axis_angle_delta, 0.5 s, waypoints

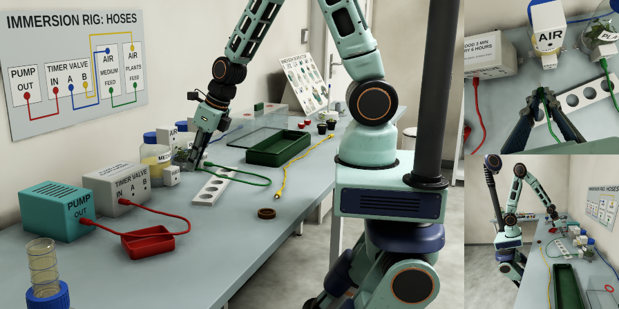R 483 -79 92, 40 -7 -92, -18 -98 0, 13. Base. Camera 111 1126 495, 20 -94 -29, -98 -21 -1

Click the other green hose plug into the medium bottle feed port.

position: 2.5 -3.3 -5.2; rotation: -0.04 0.01 -1.00 6.1; gripper: 0.0
base: 0.0 0.0 0.0
